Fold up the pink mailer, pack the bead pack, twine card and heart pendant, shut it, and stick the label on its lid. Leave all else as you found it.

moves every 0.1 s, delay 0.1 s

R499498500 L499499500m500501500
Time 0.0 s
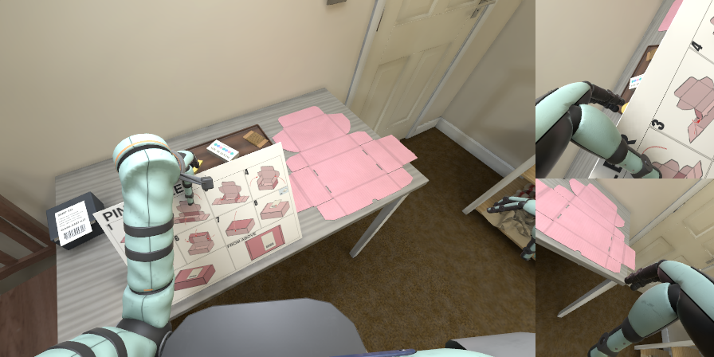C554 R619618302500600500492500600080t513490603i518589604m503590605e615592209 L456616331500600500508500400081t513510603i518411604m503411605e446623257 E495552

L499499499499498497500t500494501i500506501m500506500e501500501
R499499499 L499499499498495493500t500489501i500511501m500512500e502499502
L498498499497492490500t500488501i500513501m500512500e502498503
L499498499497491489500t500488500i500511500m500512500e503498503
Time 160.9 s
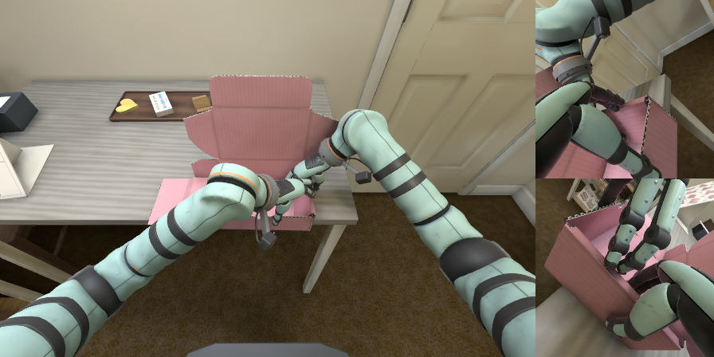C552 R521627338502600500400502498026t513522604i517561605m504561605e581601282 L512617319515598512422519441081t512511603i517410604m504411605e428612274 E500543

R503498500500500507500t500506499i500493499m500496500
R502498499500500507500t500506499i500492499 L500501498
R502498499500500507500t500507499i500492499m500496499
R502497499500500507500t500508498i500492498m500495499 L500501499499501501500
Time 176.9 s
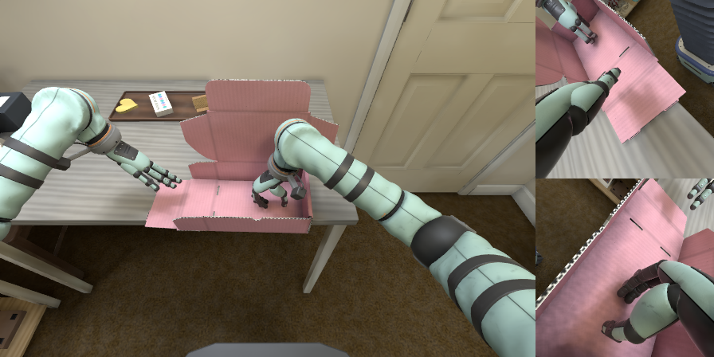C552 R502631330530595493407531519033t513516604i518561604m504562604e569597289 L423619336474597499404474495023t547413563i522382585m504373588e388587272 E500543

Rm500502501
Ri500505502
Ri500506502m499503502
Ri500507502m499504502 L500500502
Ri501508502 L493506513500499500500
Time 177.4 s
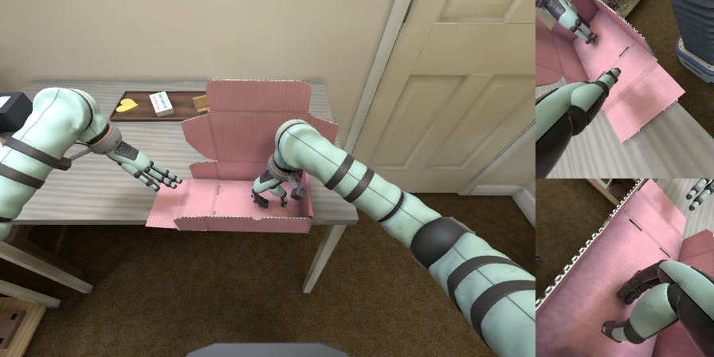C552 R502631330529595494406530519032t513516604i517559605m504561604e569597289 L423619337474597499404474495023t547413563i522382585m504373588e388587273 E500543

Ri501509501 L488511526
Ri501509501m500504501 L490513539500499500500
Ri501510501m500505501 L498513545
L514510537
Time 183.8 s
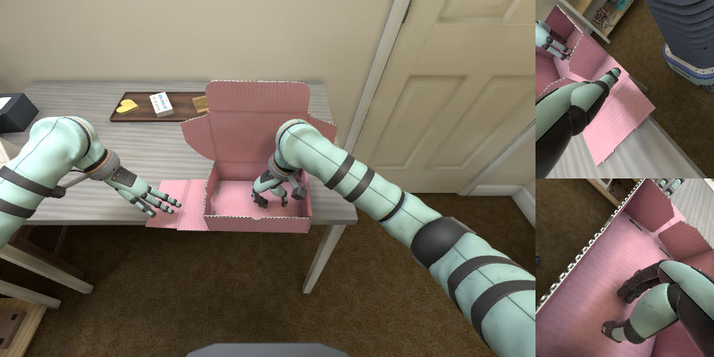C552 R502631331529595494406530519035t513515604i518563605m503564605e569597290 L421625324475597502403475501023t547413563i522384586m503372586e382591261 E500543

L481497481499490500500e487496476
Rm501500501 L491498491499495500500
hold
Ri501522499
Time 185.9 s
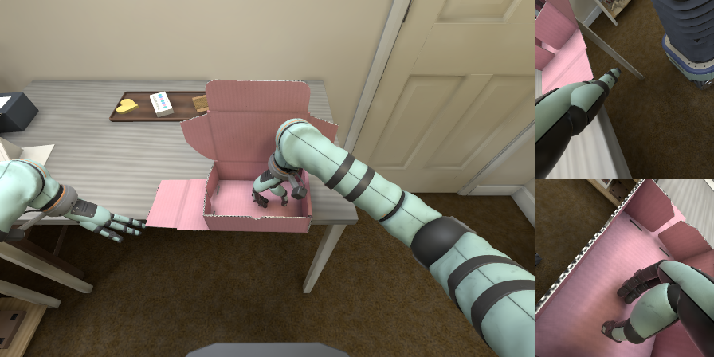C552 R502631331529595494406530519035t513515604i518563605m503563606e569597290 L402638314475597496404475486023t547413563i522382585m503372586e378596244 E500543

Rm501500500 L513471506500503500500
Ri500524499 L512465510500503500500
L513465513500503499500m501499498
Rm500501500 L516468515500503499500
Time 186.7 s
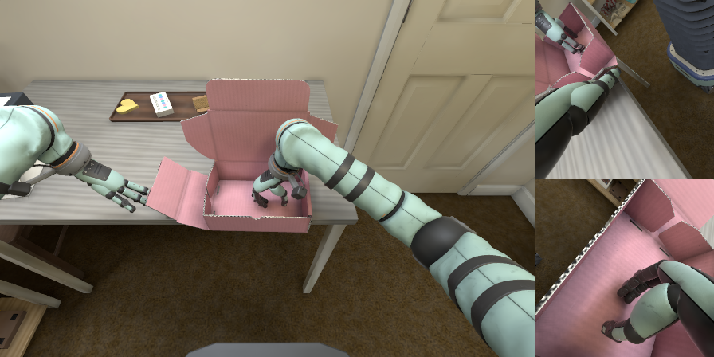C552 R502631331529595494406530519035t513515604i518563605m504563606e569597290 L418614324474596499404474495023t547413563i522382585m504372586e379582265 E500543

Ri501524498 L526479519500504499500
L528483520500504499500
L528485520500504499500
L527488518500504500500
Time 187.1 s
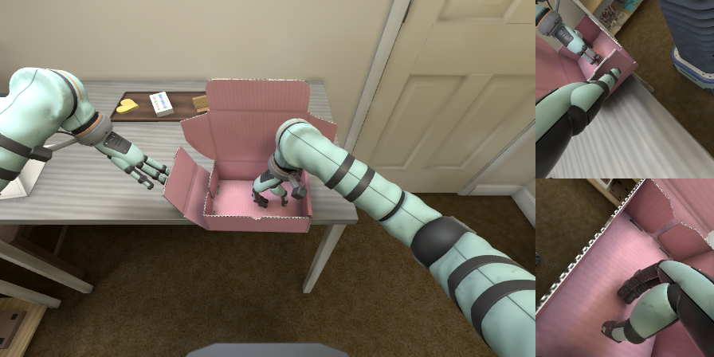C552 R502631331529595494406530519035t513515604i518563605m503563605e569597290 L428607332474597500403474501024t547413563i522382585m504372586e384579274 E500543

L524492515501504500500m499498498
L514495509
Lm499498497
hold
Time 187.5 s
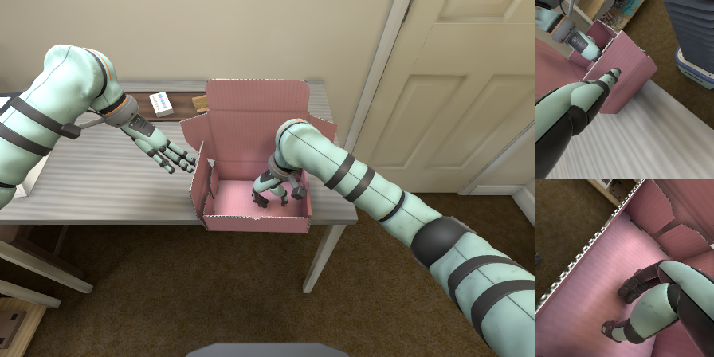C552 R502631330529596494406530519035t513515604i518564605m503563605e568597290 L437603338474596502404474506024t547413563i522382585m503371585e391576283 E500543

L500500500m500499498
Rm501501500 Lm500499498
Lm500498497
Lt509506503i500501501m500501500
Ri500523499 Lt519527517i498511510m500506505
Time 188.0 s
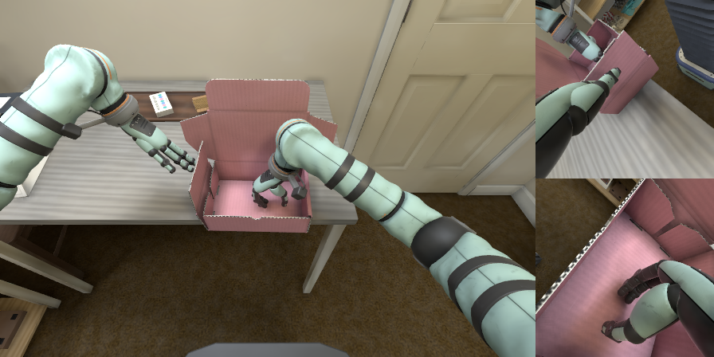C552 R502631330529595494406530519035t513515604i518564605m504563605e569597290 L437603338474597502404474506023t547413563i522382585m503373588e391577283 E500543

Lt512553532i497520515m500519513
Lt483572538i497521514m500530513
Ri500522500m499500500 L500499500t451574526i498518510m500529509
Lt457550510
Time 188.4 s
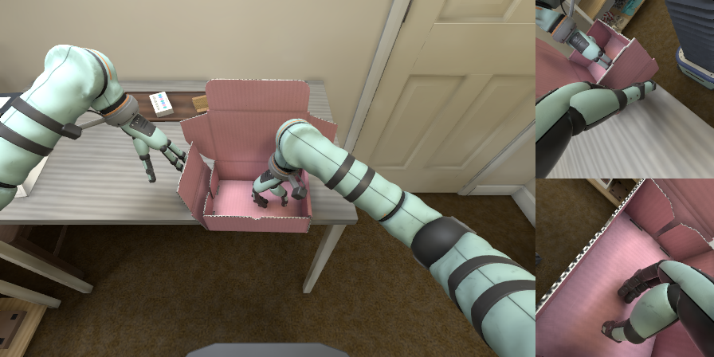C552 R502631330529595494406530519035t513515604i518564605m504563605e569597290 L437603338474597502404474506049t561460593i519402600m503394603e391577283 E500543

Lt471527499m500509500
Ri501522499 Lt488510497
L501500500499500499500t494498500i499506501m500504499e503504501
Ri501523498 L505500500499499496500t497491500i499511501m500506500
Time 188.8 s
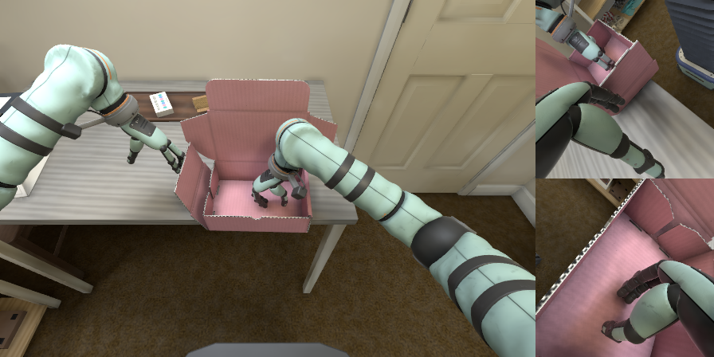C552 R502630331529596494406530519035t513515604i517563606m503563605e569597290 L437603338474597502404474506081t516509604i518411604m503413605e391577283 E500543

L508501499500499493500t499485500i500514500m500511500
L510501499500499491500t499487500i500512500m500513500
L511501499500498490500t500488500i500512500m500512500
L511501499500498490500t500494500i500506500m500512500
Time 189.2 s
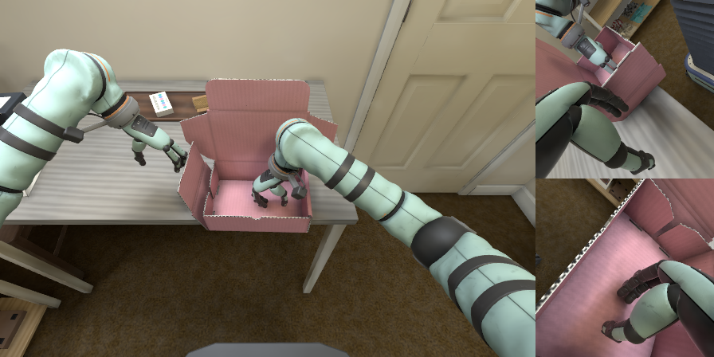C552 R502630330529596494406530519035t513515604i518563606m503563605e569597290 L441604338484599501401484505058t513495604i518426605m504424605e392580282 E500543

L511501499500499491500t500495500i500505500m500505500
L511502499499499491500t500496500i500504500m500505500
L511502499499498490500t499500500i500501500m500500501
Ri501523498 L511502499500498490500t500492499i500505499m500504499
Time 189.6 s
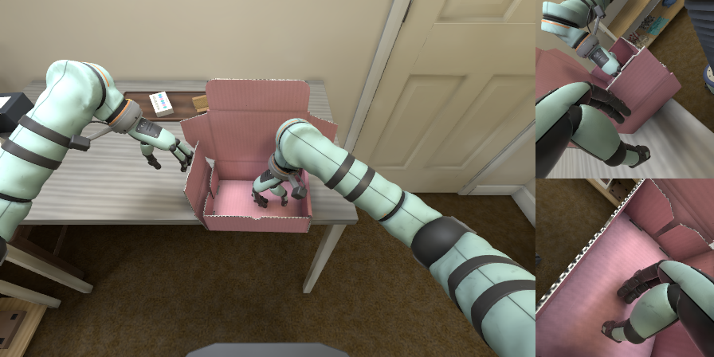C552 R502630330529596494406530519035t513515604i518563606m503563605e569597290 L447605337500600500400500502040t513488604i518435605m504435605e394586280 E500543

L511501499500499491500t501482497i500512498m500507498
L510502499500499491500t502476495i500516497m500509498
L511502499500499491500t500507501i500494501m500494501
L512503499500499492500t499516503i500487502m500489502e510515496
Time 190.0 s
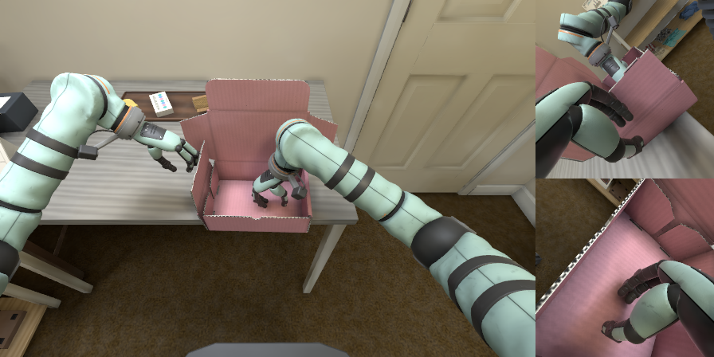C552 R502631330529595494406530519035t513515604i518563605m503563605e569597290 L451605337513599500401513500017t513473602i518445604m504442604e395590278 E500543

L513504500500500491500t499518503m500487502
L514505499500500491500t500508500m500492500
Ri500522499m501500500 L514506499500500492500m500494500
L513508500500500492500
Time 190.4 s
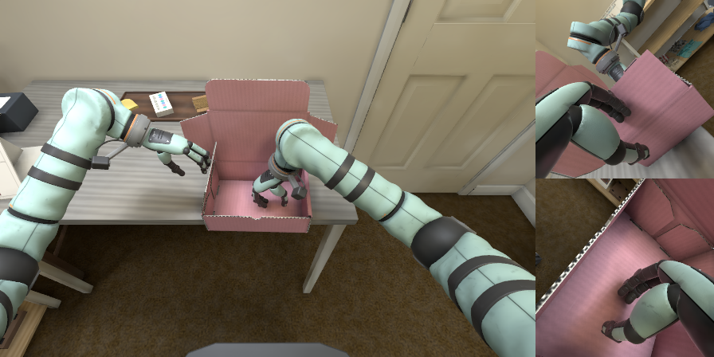C552 R502631330529595494406530519035t513515604i518563605m503563605e569597290 L458608337528596500404528499044t513488605i518433606m504431605e401598276 E500543

L513509500500500492500
L512510499500500493500m500497500
L511512500500500494500
Ri500522500 L509513500500500496500m500498500
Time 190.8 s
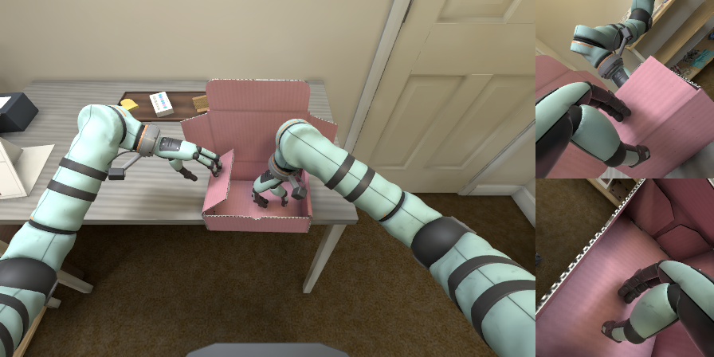C552 R502631330529595494406530519035t513515604i518563605m504563605e569597290 L464612337539592500408539499044t513489604i517434605m504430605e405604274 E500543

Rm499500500 L508514500i500498500m499500500
Ri501522500 L507515500i500497500m500503500
L505515500500500502500m500504500
Ri501522499 L504515500500500505500
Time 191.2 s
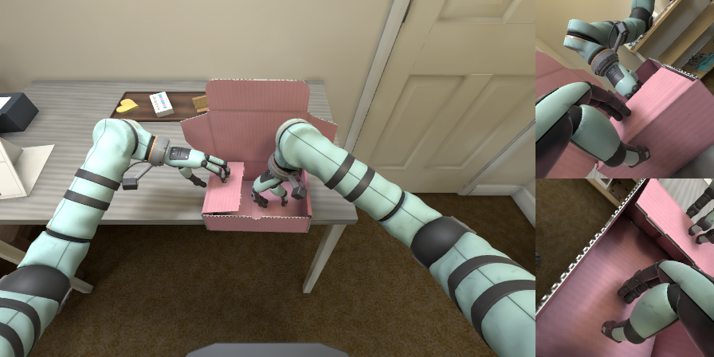C552 R502630331529595494406530519035t513515604i517563605m503563605e569597290 L467617337542591500409542499045t513489604i518433605m503429605e408606273 E500543

L503515500500500508500m500502500
L502512500500500511500m500502500
L501509500500500512500i501500500
L501505500500500508500
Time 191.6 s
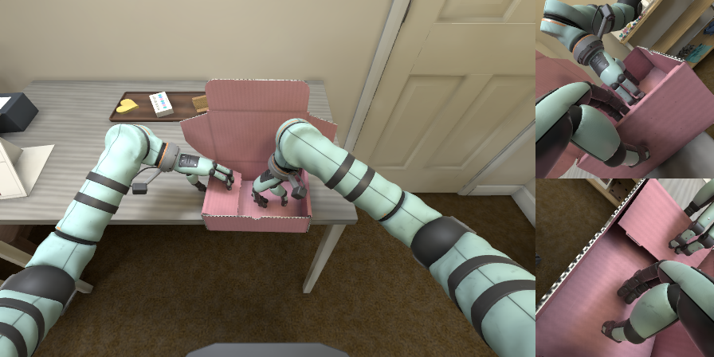C552 R502630331529596494406530519035t513515604i518563606m503563605e568597290 L468624337531595500405531499045t513489604i518431605m503431605e409606273 E500543

Li500501500
hold
Lm500502501
L499500501500500501500t500497500m500500501
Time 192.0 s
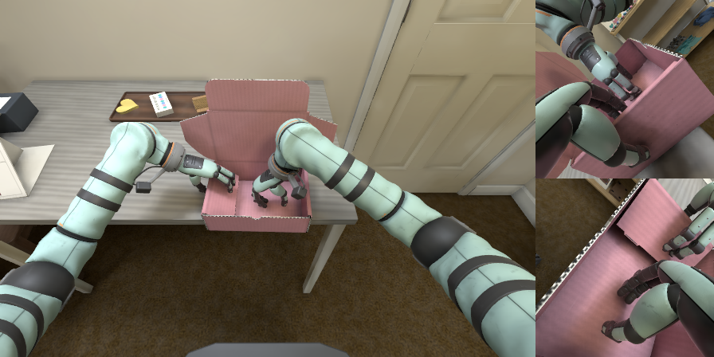C552 R502630331529596494406529519035t513515604i518563606m503563605e568597290 L468625336525597500403525499044t513489604i518431605m503432605e408605274 E500543

L499501501500501505500t500492500e503499503
Ri501521499 L499502501500502508500t500497500i500502500m500502500
L499503501500502509500t500495500i500505500m500503499
L498503501500502510500t500496499i500506499m500505499
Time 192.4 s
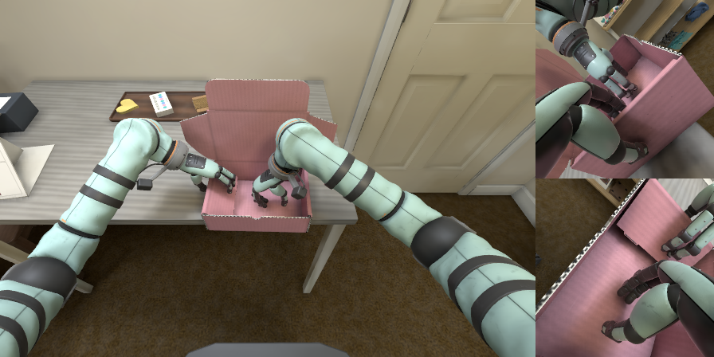C552 R502630331529596494406530519035t513515604i518563606m503563605e568597290 L468625337517599500401517501040t513485604i518432605m503432605e409604276 E500543

L498502501500502510500t500495500i500505500
L499502502500502510500i500505500m500504500
L499502501500502510500t500497500
L498502501500502509500t500496499i500505499m500504500
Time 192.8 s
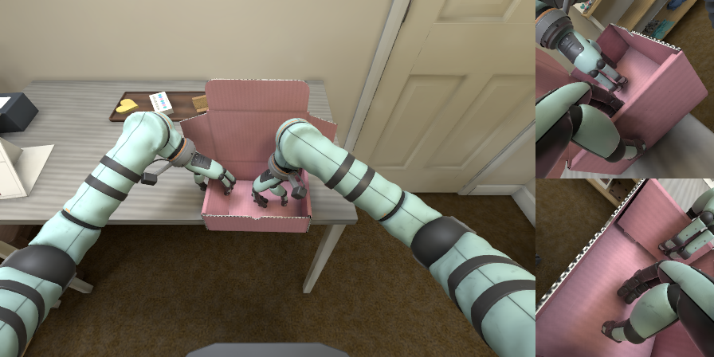C552 R502630331529596494406529519035t513515604i518563606m503563605e568597290 L467627337501600500400501505031t513480604i518437605m503436605e409601279 E500543

L498501501t500496499
L498501501500500499500i500504500m500503500
L497500501500500496500t500497500i499504500
L497499500500500494500t500496500i499505500m500503500
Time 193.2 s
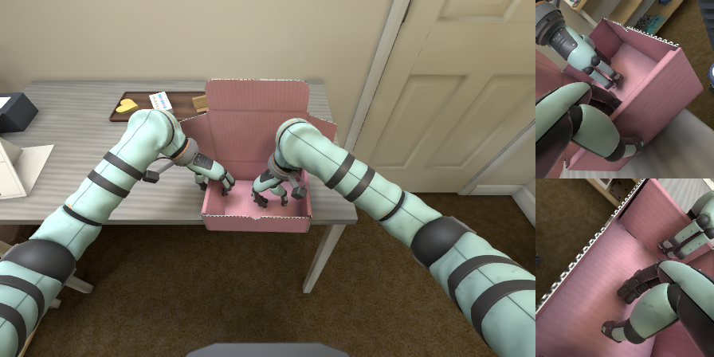C552 R502630331529596494406529519035t513515604i518563606m503563605e568597290 L466627337498600500400498506024t513476603i518439605m503439605e409600280 E500543

Ri500521498 L497498500500500493500t500495499i499506499m500504499
L497498501500500493500t500494499i500507499m500505499
L497499501499500493500t500493498i500508498m500505499
L496498500499500493500t500493498i500509498m500506499
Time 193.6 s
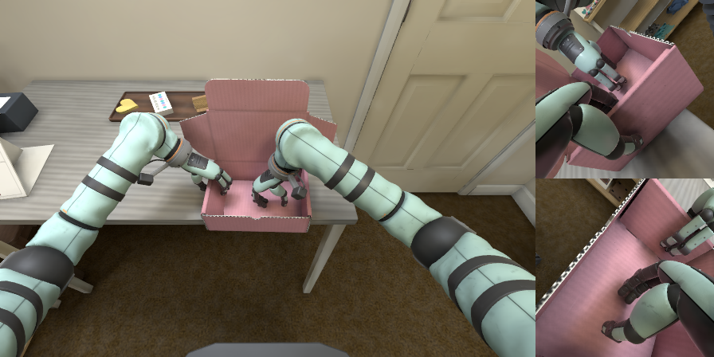C552 R502631330529596494406530519035t513515604i518564604m503563605e568597290 L465627337507600500400507506021t513474603i518440605m503441605e408601279 E500543

L496498500500500493500t500492498i500510498
Ri501519500 L497498500500500493500t501491497m500506498
L498498500t501489497i499510498m500506498
Lt501488497i499512497m500507498
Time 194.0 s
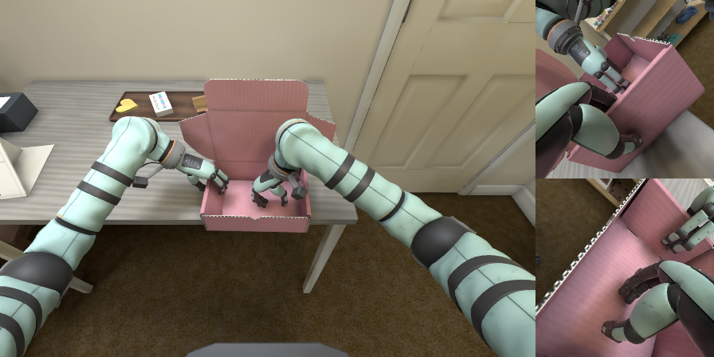C552 R502631330529596494406529519036t513515604i518565604m503563605e568597290 L465627337517599499402517506018t513473603i518442605m503442605e408603276 E500543

L500499500500500503500t501487496i499513496
Ri500518501 L500500500500500507500t501486495i500514496m501509497
Ri500517501 L500501500501500509500t501485495
L500502500501500510500t501484494i500515496
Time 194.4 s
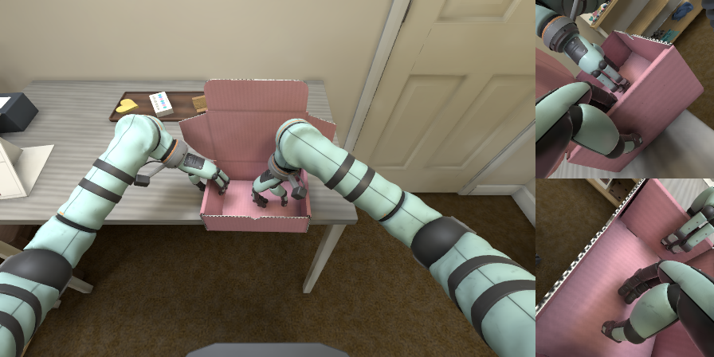C552 R502630330529596494406529519036t513515604i518565605m503563605e568597290 L465627337510599500401510506018t513473603i518442605m503442605e408602278 E500543

Ri501517500 L500503500500500510500t501483493m500509497
Ri501516500 L500504500500500510500t502481492i499516495
L499505500501500510500
L499506500501500510500t502478491e505498505
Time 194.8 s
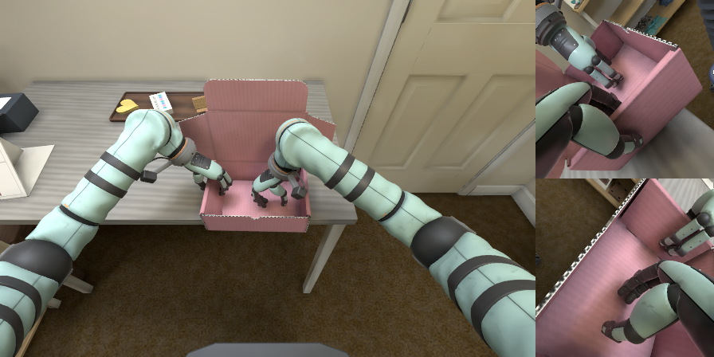C552 R501630331528596494406529519036t513515604i517565606m503563605e568597290 L465627338494600501400494506018t513474604i518444605m503443604e408598281 E500543

L498507501500500511500t502476490i499515495e506498505
Ri501515499 L498508501500500511500t503474489
L497509501500500511500
Ri501514499 L496510501500500511500t503472488i499517495m500510498
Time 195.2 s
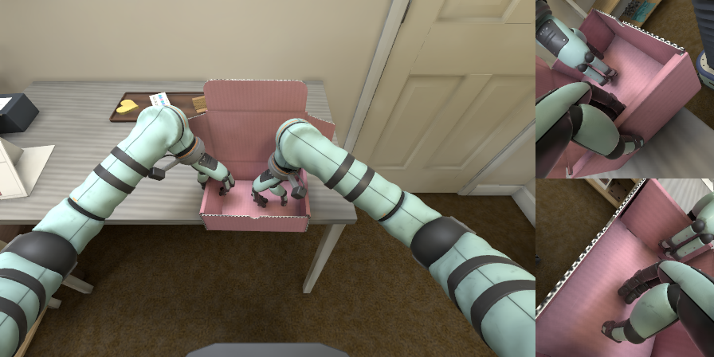C552 R501630331528596494406529519036t513515604i517565605m503563605e568597291 L466627338481598502402481506019t513476605i517445604m503444604e410596285 E500543

Ri501513500 L496511501500500512500
L496512501500500512500t503469486i500518494
Ri502512501 L495513501501500513500
Ri502511501 L496512500501500512500t503468485i500518494m501510497
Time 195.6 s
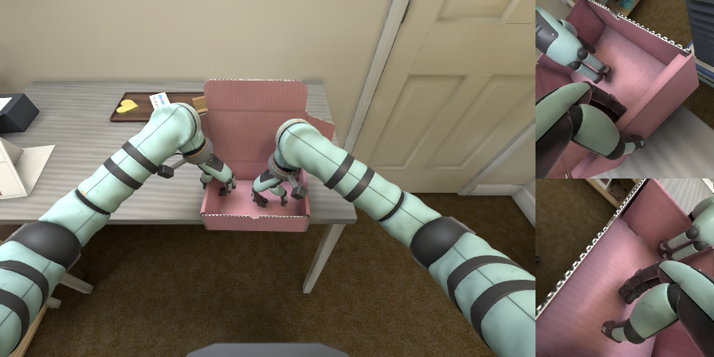C552 R501631331528596494406529519036t513515604i517565605m503563605e568597291 L465628338470595502405470506015t514475604i517448603m503447603e412595287 E500543

L498510500500500508500
Lt503472486i499514494m500506498
Lt503471486
Lt504470484i500516493
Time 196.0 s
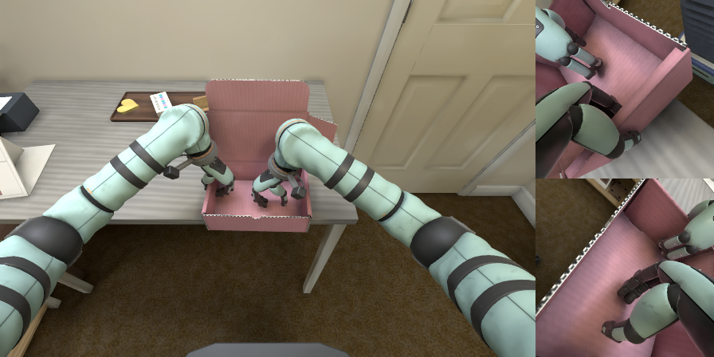C552 R502631331529596494406529519035t513515604i518563605m503563605e569597290 L465629338463593503407463505005t513470602i516452602m503451603e413593288 E500543

Lm501507497
Lt504469483i501517493
L501500501500500500500
hold
hold
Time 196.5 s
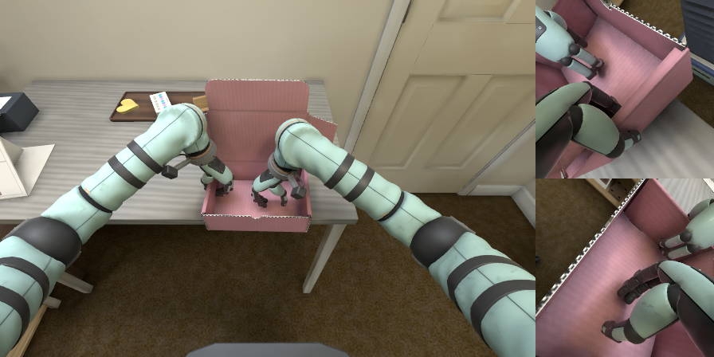C552 R502630331529596494406529519035t513515604i518563605m503563605e569597290 L465629338464593503407464506005t514469602i516452603m504451603e413593287 E500543

hold
L501499500500500500500
hold
Ri501514500
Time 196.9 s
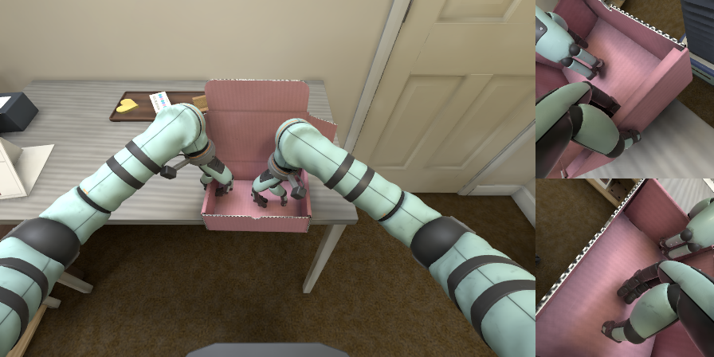C552 R502630331529596494406529519035t513515604i518563605m503563605e569597290 L465629337465594503406465506005t514469602i516452603m504451603e412593287 E500543

hold
L501499500500500500500
hold
Li501518491m500509496
hold
Ri501514501
R503502499 Lt502482493i501510496m500505498
